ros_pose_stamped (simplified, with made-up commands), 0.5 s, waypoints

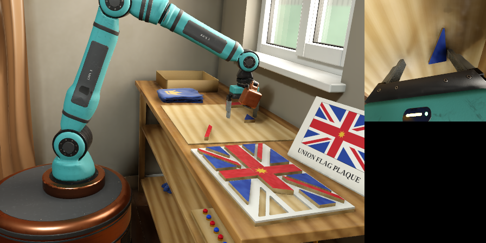R 626 -409 785, 0 0 -100, 92 -39 0, 108. Camera -480 -1409 1202, 59 75 -30, 79 -61 5
pose: {position: {x: 0.6257, y: -0.4088, z: 0.7847}, orientation: {x: 0.833, y: 0.554, z: 0.001, w: 0.001}}
gripper: {position: 0.1077}

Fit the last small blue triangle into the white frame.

pose: {position: {x: 0.6460, y: -0.4279, z: 0.8026}, orientation: {x: 0.923, y: 0.385, z: 0.001, w: 0.000}}
gripper: {position: 0.0614}
